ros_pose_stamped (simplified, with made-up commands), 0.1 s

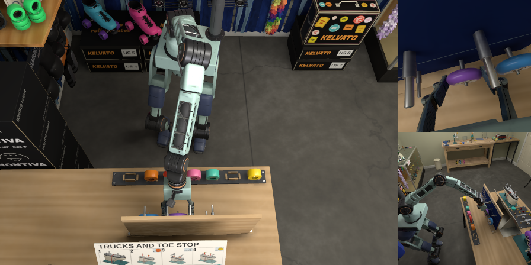R 735 123 86, 40 8 -91, 20 -98 0, 78. Base. Camera 1047 203 1400, -46 -4 -89, -17 99 4
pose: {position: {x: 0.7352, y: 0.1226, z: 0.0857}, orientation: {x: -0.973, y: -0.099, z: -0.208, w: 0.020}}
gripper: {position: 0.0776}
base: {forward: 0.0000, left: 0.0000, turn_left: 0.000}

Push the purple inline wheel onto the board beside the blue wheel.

pose: {position: {x: 0.7351, y: 0.1226, z: 0.0847}, orientation: {x: -0.973, y: -0.098, z: -0.209, w: 0.020}}
gripper: {position: 0.0926}
base: {forward: -0.0001, left: -0.0001, turn_left: 0.000}
